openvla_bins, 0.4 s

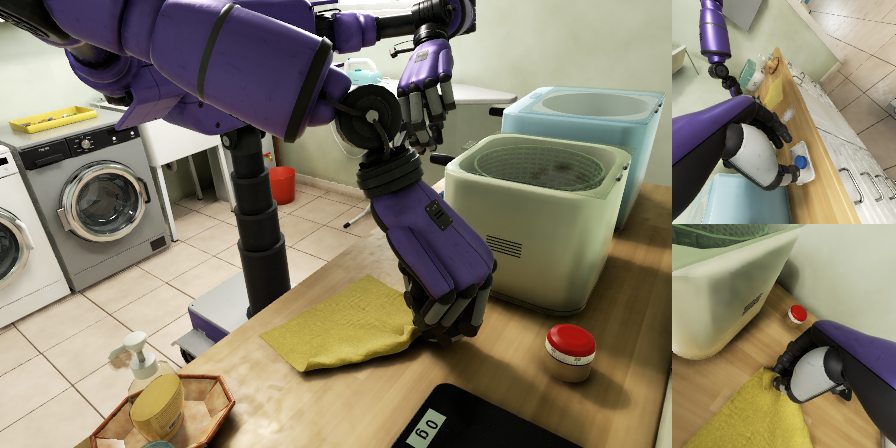R 148 153 718, -10 82 57, 80 41 -45, 0, tips 28 71 215, 41 97 219, 11 94 218, -18 75 98, -39 73 89. L 246 -218 1159, 31 91 26, 51 -39 76, 56, tips 26 -41 218, 41 -122 220, 11 -123 219, -17 -70 116, -37 -68 105. Camera 515, -7 -88 -47

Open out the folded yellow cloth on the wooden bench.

129 129 128 128 128 128 0 128 128 128 128 128 128 128 128 128 128 128 128 128 128 128 128 128 128 128 128 128 84 128 128 128 128 128 128 128 128 128 128 128 128 128 128 128
